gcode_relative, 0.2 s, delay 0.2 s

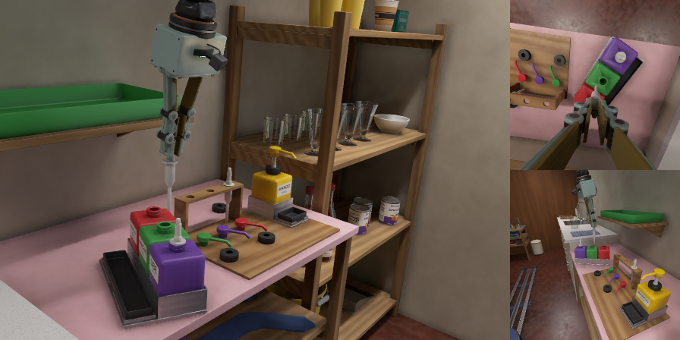R 912 135 318, 21 -1 -98, 0 100 -1, 11. Base. Camera 158 827 580, 58 -76 -29, -78 -62 7

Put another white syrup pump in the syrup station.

G91 G1 X-0.6 Y0.7 Z-1.1 A0.0 B0.0 C0.0 S0.4
